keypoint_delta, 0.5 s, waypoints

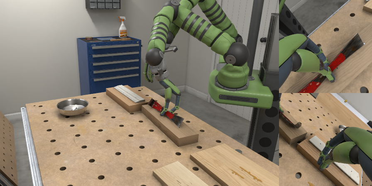R 70 386 1295, -8 99 -9, -69 -12 -71, 0, tips 15 40 145, 25 47 145, 6 48 145. L 120 453 1005, -23 95 -22, -96 -26 -7, 2, tips 18 -27 147, 20 -47 140, 5 -42 136. Camera 502, 0 34 94, 100 -1 0

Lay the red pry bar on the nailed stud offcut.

R500500500t499493498i499497499m500498499 L509497504486495499516503501t498507500i500488503m500486504
